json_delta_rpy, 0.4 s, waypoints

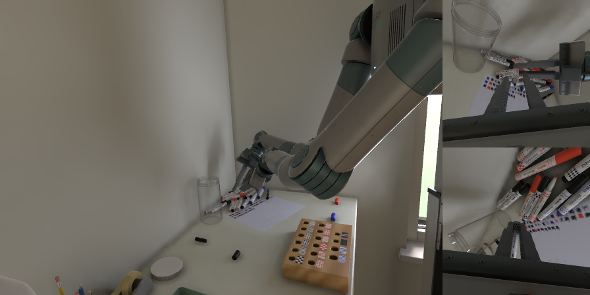R 560 -392 92, 50 38 -78, -82 -7 -57, 15. L 520 -322 142, 44 -69 -58, -35 -72 59, 33. Base. Camera 476 742 530, 12 -97 -21, -99 -11 -8

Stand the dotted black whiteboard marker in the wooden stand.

{"right": {"position": {"x": 0.0, "y": 0.4, "z": 0.1}, "rotation": {"roll": -0.1, "pitch": 0.0, "yaw": 0.0}, "grip": 0.08}, "left": {"position": {"x": 5.2, "y": -7.6, "z": -6.3}, "rotation": {"roll": 0.1, "pitch": -0.1, "yaw": 0.1}}}
